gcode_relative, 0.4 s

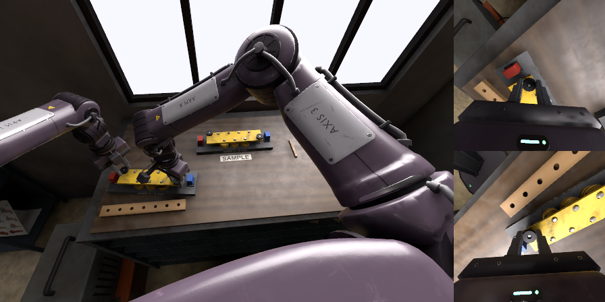R 485 42 82, 0 -1 -100, 74 68 -1, 27. L 598 225 82, 0 0 -100, 56 -83 0, 26. Base. Camera 129 -22 660, 58 -20 -79, -32 -95 0

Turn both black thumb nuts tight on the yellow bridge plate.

T1 G91 G1 X0.6 Y0.2 Z0.9 A0.4 B-0.1 C7.5 S0.3
T2 G91 G1 X-0.4 Y-0.7 Z0.1 A0.0 B0.0 C7.7 S0.2
